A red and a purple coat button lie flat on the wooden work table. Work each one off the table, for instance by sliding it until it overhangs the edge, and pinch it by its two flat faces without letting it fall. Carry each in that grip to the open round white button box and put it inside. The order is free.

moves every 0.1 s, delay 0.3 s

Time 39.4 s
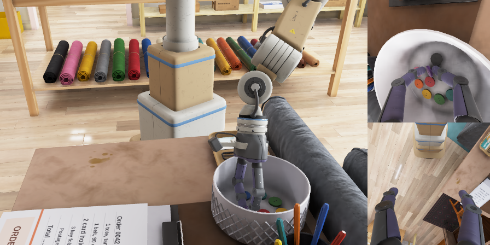C530 R430525511500600500559500419126t500426646i500574647e421452565 L534627386494589455470541586012t500515646i500486646e571536456

L500492502
L501484501
L501477501t500506499i500494500
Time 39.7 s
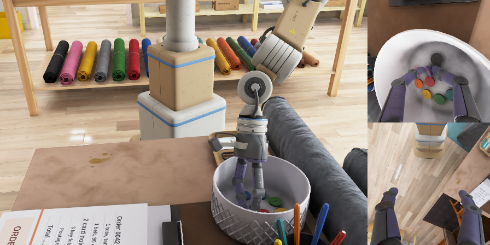C530 R430525511500600500559500419126t500426646i500574647e421452565 L534627386494589455470541586012t500515646i500486646e571536456

L501466501t500518500i500482501
L501457503499500501500t500522500i500477500e516474492
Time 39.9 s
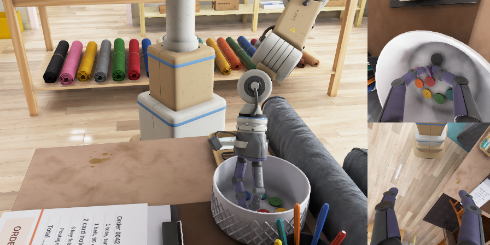C530 R430525511500600500559500419126t500426646i500574647e421452565 L534625386494589455469541586012t500515646i500486646e571535456

L500450506497499501500
L499448510495498502500
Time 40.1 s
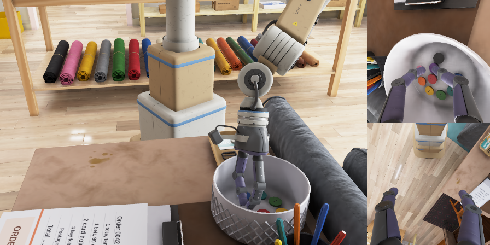C530 R430525511500600500559500419126t500426646i500574647e421452565 L534621386494589455470541586014t500516646i500485646e573533455

L498455514492497503500t500503500
L498463516490496504500
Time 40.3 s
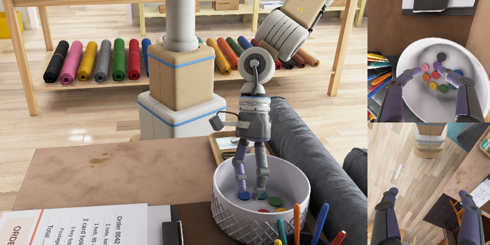C530 R430525511500600500559500419126t500426646i500574647e421452565 L534613386494589455469541586042t500531646i500472647e577527454

L499473515491496504500
L499481512492497503500
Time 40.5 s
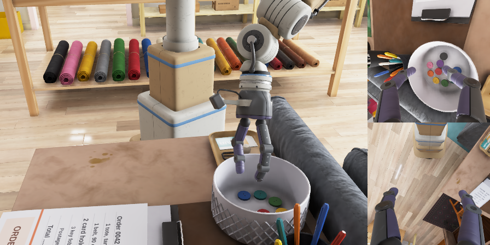C530 R430525511500600500559500419126t500426646i500574647e421452565 L534602388493587451468544584057t500537646i500463646e582521454

L499490507495498502500
L500496503
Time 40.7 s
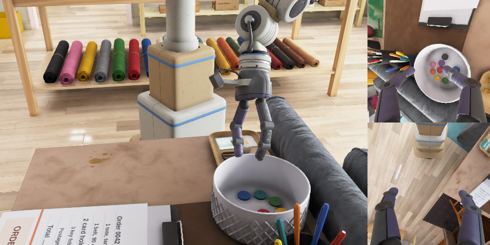C530 R430525511500600500559500419126t500426646i500574647e421452565 L533594391492583445464549580059t500538646i500462646e586518456

hold
hold
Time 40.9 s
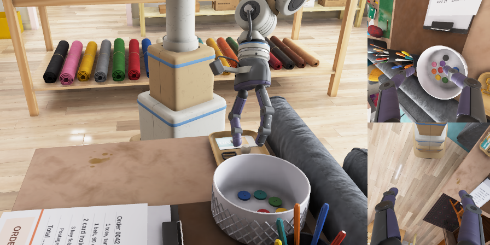C530 R430525512500600500559500419126t500426646i500574647e421452565 L533590393491580441461552576060t500539646i500462646e589519460

hold
hold
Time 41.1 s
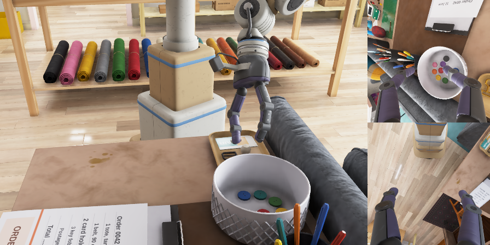C530 R430525511500600500559500419126t500426646i500574647e421452565 L533590393491579439460553575060t500539646i500462646e590519461

hold
hold
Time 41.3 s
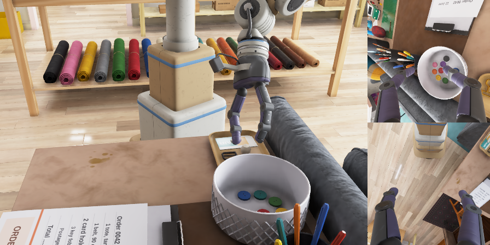C530 R430525511500600500559500419126t500426646i500574647e421452565 L533590393491579439460553575060t500539646i500462646e590519461

hold
hold
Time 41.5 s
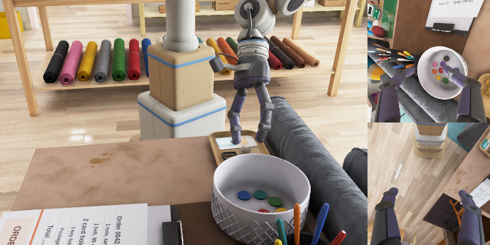C530 R430525511500600500559500419126t500426646i500574647e421452565 L533590393491579439460553575060t500539646i500462646e590519461

hold
hold
